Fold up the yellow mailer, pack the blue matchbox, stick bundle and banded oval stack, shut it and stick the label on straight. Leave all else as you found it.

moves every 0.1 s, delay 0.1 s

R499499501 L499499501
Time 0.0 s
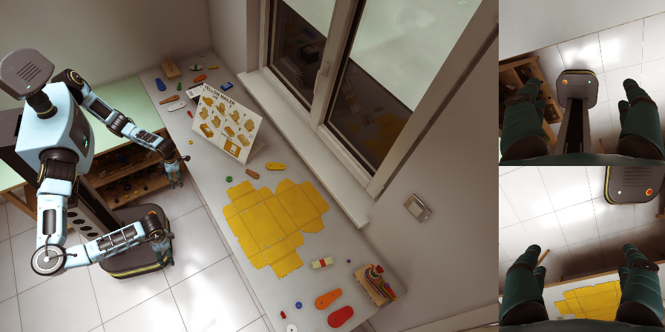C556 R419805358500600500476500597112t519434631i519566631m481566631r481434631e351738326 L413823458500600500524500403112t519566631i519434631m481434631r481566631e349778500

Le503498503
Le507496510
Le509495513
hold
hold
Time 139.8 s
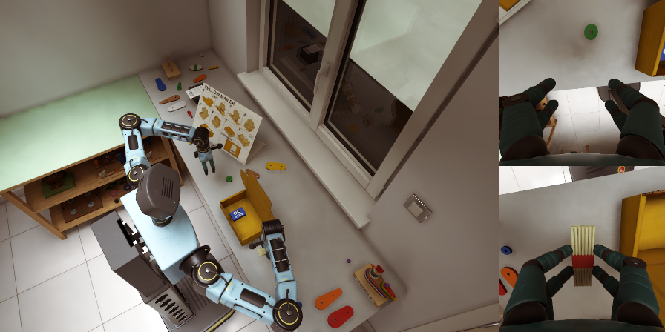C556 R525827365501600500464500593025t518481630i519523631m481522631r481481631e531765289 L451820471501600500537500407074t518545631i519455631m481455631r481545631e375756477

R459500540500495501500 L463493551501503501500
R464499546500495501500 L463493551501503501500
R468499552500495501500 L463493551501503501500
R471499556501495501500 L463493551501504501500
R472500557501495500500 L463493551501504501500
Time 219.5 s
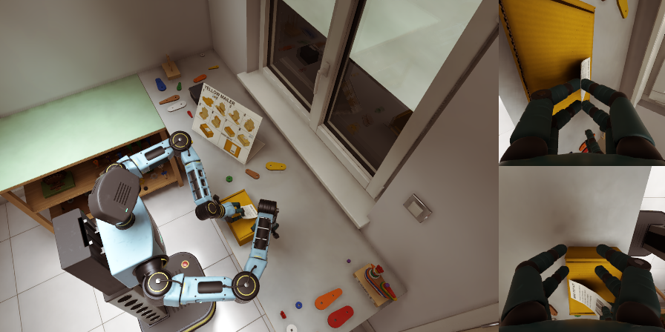C556 R520826386500600500413500450040t519471631i519528631m481528631r481472631e498770312 L492826407559574532566433535000t518504630i519493630m481494630r481506629e430759455

R498505537504502493500 L492515497
R497507551505502490500 L493513498
R495508556506502489500 L495512498
R491508551505502491500 L495510498
R486509541504501494500 L496508498
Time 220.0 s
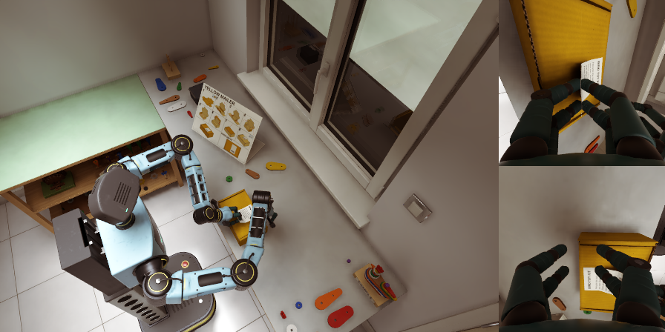C556 R520828402510599505413511452040t519472631i519528631m481528631r481472631e496771325 L489833406559574532566433535000t518504630i519493630m481494630r481506629e430763454

R482510532e490501528 L496506498
R481510526e490502524 L497505498
R485511519 L497504499
R490512511 L498502499
R495514505 Le501497499
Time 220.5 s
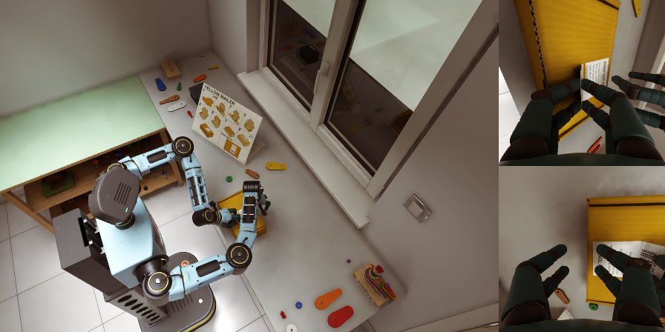C556 R514833417515599508413517454040t519472631i519528631m481528631r481472631e491773337 L488836405559574532566433535000t518504630i519493630m481494630r481506629e431765453

R498515502
R499512500
R499507499
Rm500501500
hold
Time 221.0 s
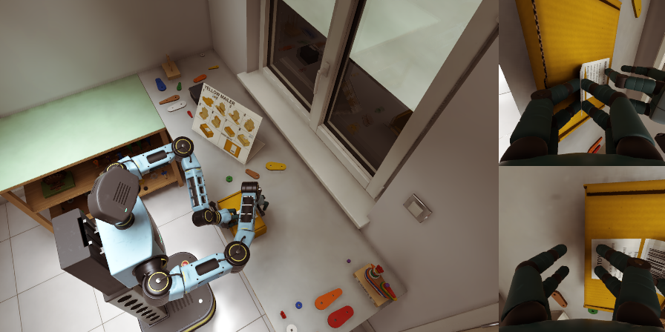C556 R513838418515599508413517453040t519472631i519528630m481527631r481472631e490775339 L487837405559574532566433535000t518504630i519493630m481494630r481506629e431765453

Ri500502501m500503501
Rm500503501
Lt500494497i500507497m500507497r500492496
R500504499m500504501 Lt500501500i500500501m500499500r500499500
Lt500502500i500498500m500498500r500502500
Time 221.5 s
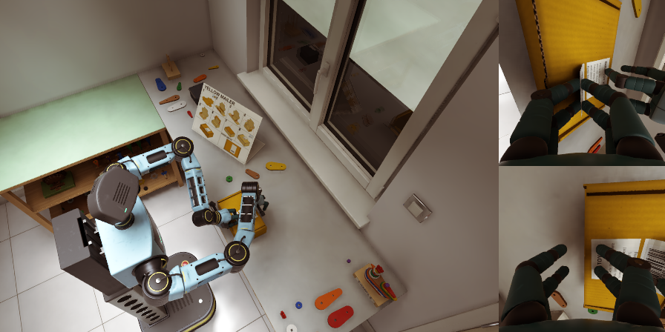C556 R513838418515599508413517453040t519472631i519527630m481527631r481472631e490775339 L487837405559574532566433535000t518504630i519493630m481494630r481506629e431765453

Ri500503501 Lt500504500i500496500m500496500r500504500
Rm500505501 Lt500511500i500489500m500491500r500511500
Ri500503502 Lt500511500i500487500m500490500r500511501
Li500487500m500493500r500507501
Ri500503502m500505502 Lt500504501i500491500r500503501
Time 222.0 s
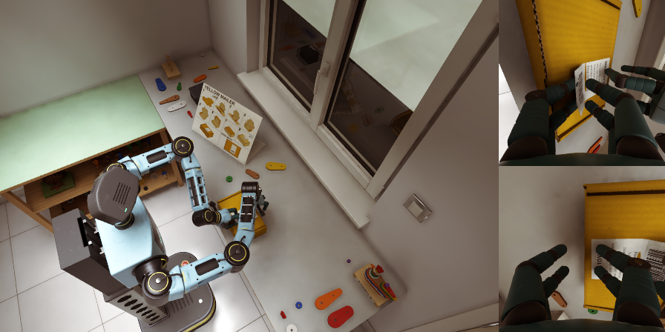C556 R513838418515599508413517454040t519472631i519528631m481527631r481472631e490775339 L488837405559574532566433535014t518514630i519484631m481486630r481514630e431765453

Ri500504502m500505502 Li500494501m500499501
Li500495501
Rm500506501
Ri500504501 Li500496501
Li500497501
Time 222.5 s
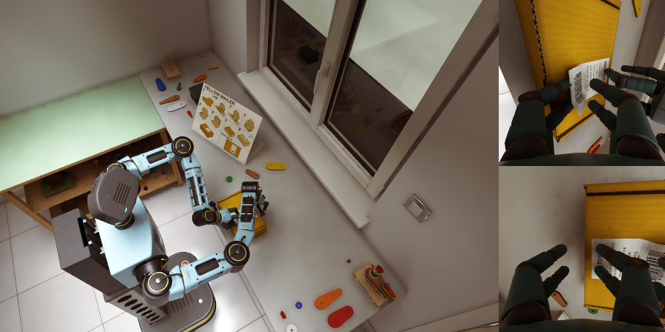C556 R513837418515599508413517454040t519472631i519528631m481528631r481472631e490775339 L488837405559574532566433535024t518518631i519478631m481482631r481518631e431765453

hold
L494499497i500498501
Ri500505501 L486498493500501500500
L478498489
Rm500507501 L474497487i500502500
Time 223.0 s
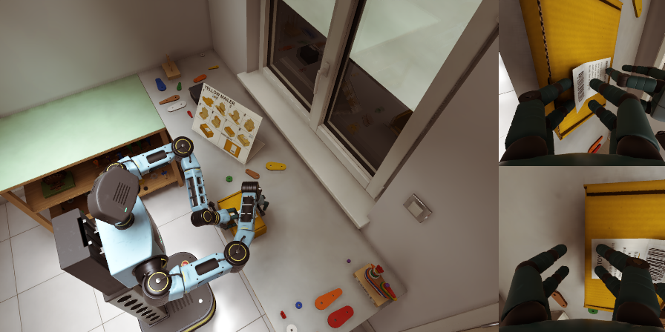C556 R513837418515599508413517454040t519472631i519528631m481528631r481472631e490775339 L486836404559574531566433535025t518518631i519477631m481482631r481518631e431765453

L474496492499500501500i500505500
Rm500507500 L476494504497501504500
L479493523493501508500
Ri500505500 L481490543489502512500e454480549
L483489555487502514500e440475555
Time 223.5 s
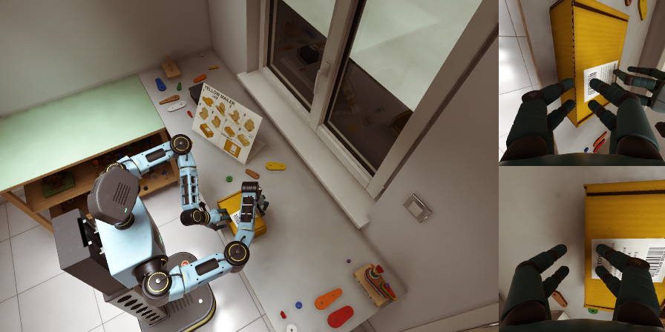C556 R513837418515599508413517454040t519472631i519528631m481529631r481472631e490775339 L474834404556578528569437536021t518518631i519481632m481482631r481518631e427764458

Re500501500 L486489559485502515500e432476549
Ri500505501m500504501 L492492554484502515500e437484536
L501497546483502514500e450492524
Ri500506501m500504502 L510502539482503513500e468496513
Rm500504502 L516507535482503512500
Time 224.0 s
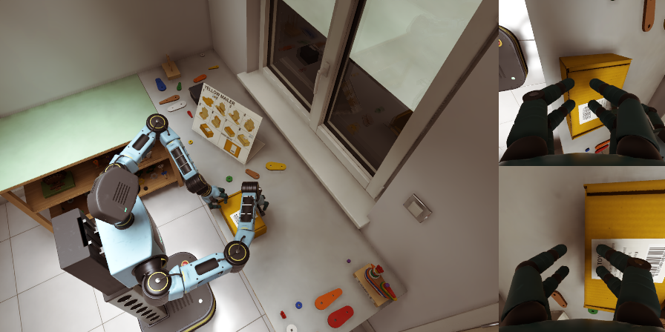C556 R513838418515599508413517453040t519472631i519528631m481530630r481472631e490774339 L469831427538592507582464545020t518518631i519482632m481482631r481517631e401756478

L519509532482503512500
Ri500505501m500503501 L519510530482503512500
L516511525484502510500
L511514517489502507500
L506516509494501503500
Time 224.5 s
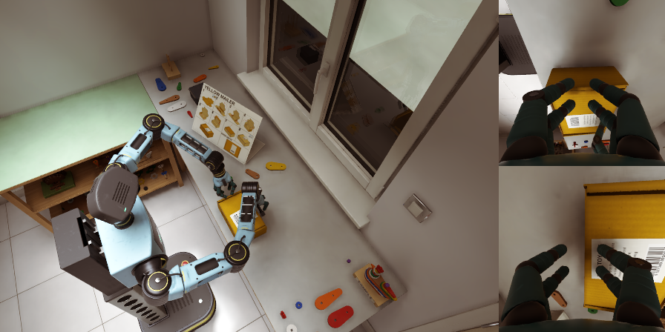C556 R513837418515599508413517453042t519472631i519529631m481530631r481472631e490774339 L477835441519596479588493547020t518518631i519482632m481482631r481517631e398758479

Rm500502501 L502517503
Rm500502502 L500514500
Ri500504502 L499510500r500501500
L500509500
L500508500501500501500m500498501
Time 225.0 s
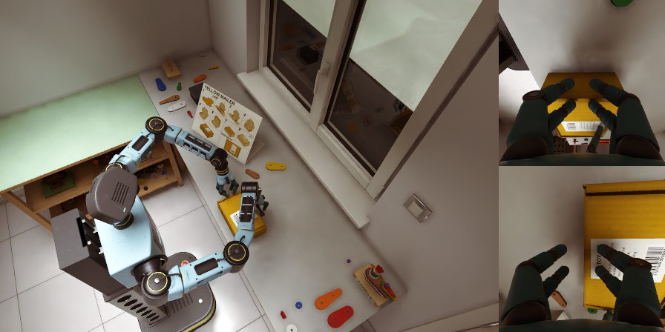C556 R512837418515599508413517453042t519472631i519529631m481528631r481472631e490774339 L478840443516595473589498546020t518518631i519482632m481483630r481518631e400762478

hold
Ri500503501 L500508500m500498502r500500501
R498505499m500504500 Lm500498502
R492506497i500503500
R485506495i500503500
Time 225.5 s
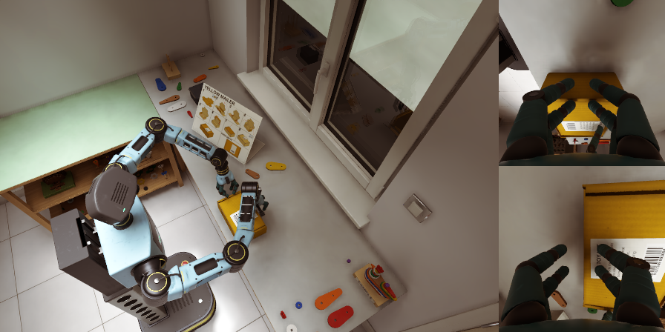C556 R512837418515599508413517453041t519472631i519529632m481528632r481472631e490774340 L478840443516595472589498546020t518518631i519482632m481483630r481517630e400762478

R482505494500501500500 Lr500502502
R481505492i500507501m500507501 Lm500498503
R482505491
R482505490i500508501m500508501
R482505490i500508501m500508501 Lr500503501
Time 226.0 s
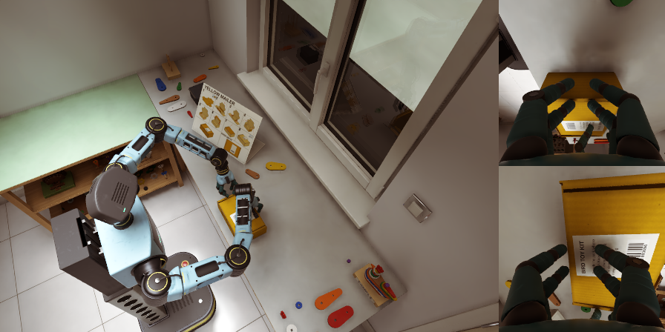C556 R505838416515599508413517454038t519472631i519526631m481526631r481472631e491775336 L478840443516595472589498546020t518518631i519482632m481482631r481517631e400762478

R483505490i500508501m500509501
R483505490500500500500i500508501
R483505490i500508501 Lr500504501
R482505490i500508501m500508501
R482505490 Lm500497503
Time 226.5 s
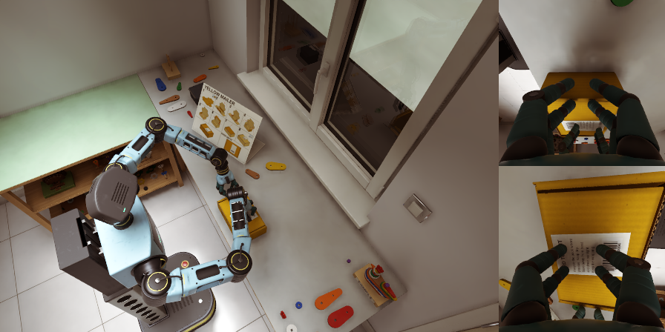C556 R498838412515598508413518454040t519472631i519528631m481528631r481472631e493776331 L478840443516595472589499546020t518518631i519482632m481483631r481517631e400762478

R482506490
R486505491m500507502 Lm500496503
Ri500508502 Lm500496502
R497505497 Lm500495502
hold
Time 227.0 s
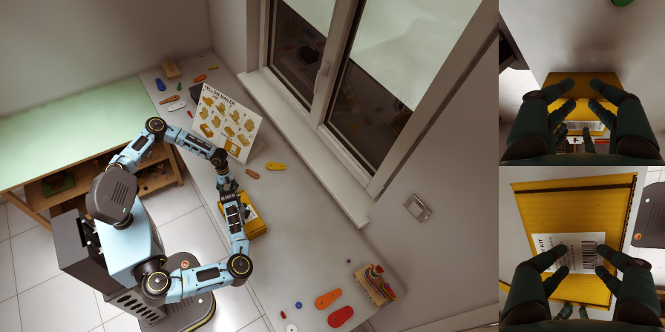C556 R491838408515598508413517454041t519472631i519529631m481528631r481472631e493777329 L478840443516595472589499546020t518518631i519482632m481483631r481518631e400762478

Lm500495502
Lr500504501
R501496497t500491499i500518500m500518500r500491500 L499501500t500511500i500489500m500482502r500517500
R502480494500500500500t500491500i500520500m500520500 L499486500503500501500t500513500i500487500m500477501r500522500
R508470484499500501500i500515499m500519499 L496475502505500502500m500475501r500522499
R515469470498500503500i500499499m500501499 L491469504508500504500m500488499r500507499
R521476457497500504500i500493500m500493500 L487473506510500505500m500502499r500497500
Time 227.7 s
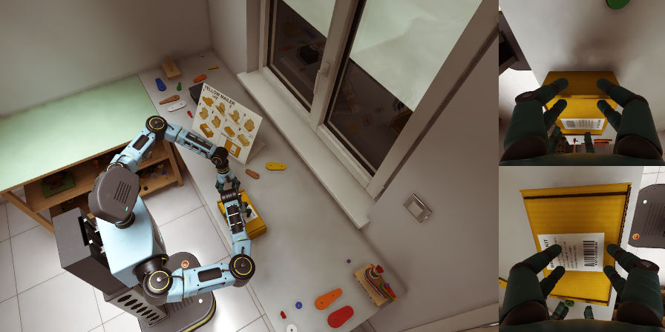C556 R492833407514599508413516454065t519463631i519545631m481545632r481464631e495775326 L478837444515595474589499546042t518530631i519471632m481465632r481535631e399760478

R525482452497500506500m500491500 L487478507510500506500m500507499
R527485451497500506500 L488481509511500507500r500495500
R527486451496500506500 L488482510511500507500m500504500
R527486450496500506500 L487482510511500507500
R526486450496500506500i500499500 L486481510511500507500
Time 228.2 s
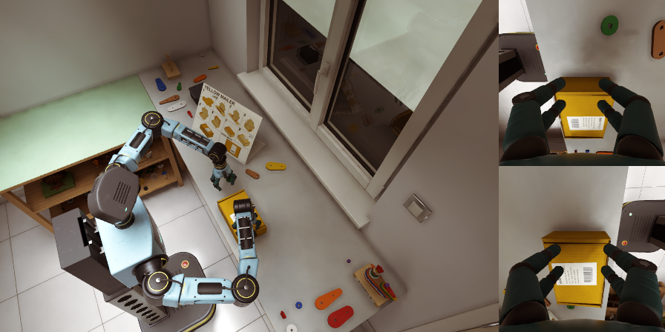C556 R502825387507600504412508454059t519463631i519538631m481538631r481463631e497771308 L473826449507599489589499546046t518531631i519469632m481467631r481532631e398753478

R521488459497500505500 L488484508509500506500e503487497
R513493475e499494484 Le502491498
R505497490
hold
hold
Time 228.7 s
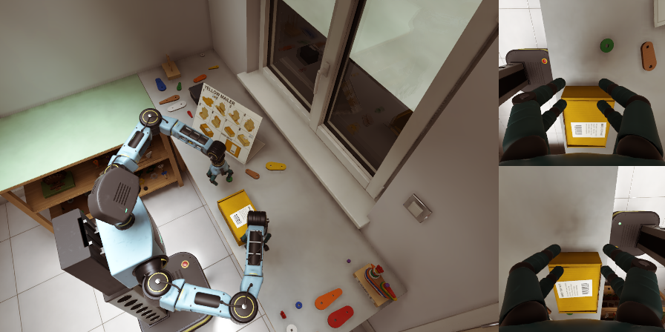C556 R510820372500600501411500454059t519463631i519538631m481537631r481463631e497768296 L469821452500600500589500546046t518531631i519469632m481468631r481532631e398749478

hold
hold
hold
R500500499 L499500498
hold
hold
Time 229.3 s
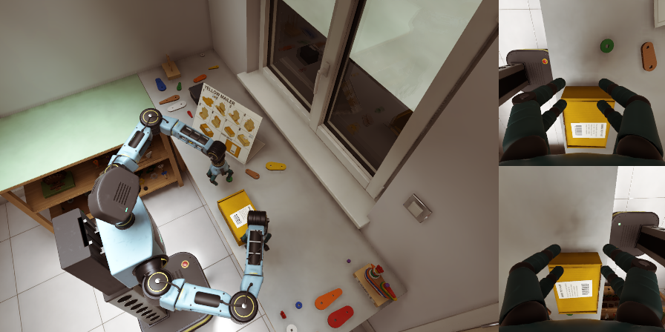C556 R510820372500600500411500454059t519463631i519538631m481537631r481463631e497768296 L469821452500600500589500546046t518531631i519469632m481468631r481532631e398748478

hold
hold
hold
hold
hold
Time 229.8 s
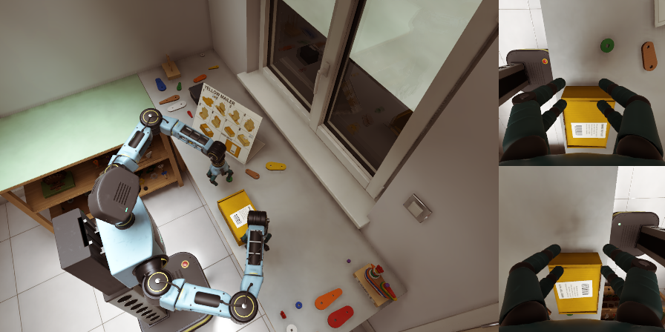C556 R511820372500600500411500454059t519463631i519538631m481537631r481463631e497768296 L468821452500600500589500546046t518531631i519469632m481468631r481532631e399748478

hold
hold
hold
hold
hold
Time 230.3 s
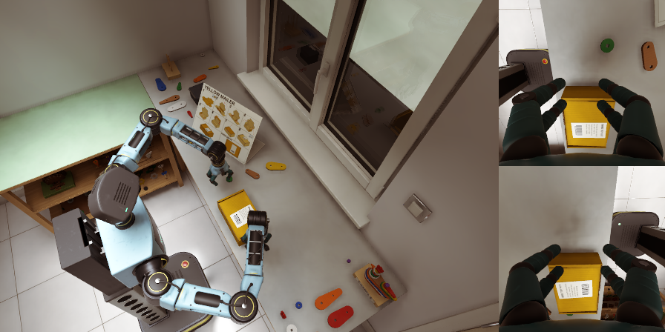C556 R511820372500600500411500454059t519463631i519538631m481537631r481463631e497768296 L469821452500600500589500546046t518531631i519469632m481468631r481532631e399748478

done
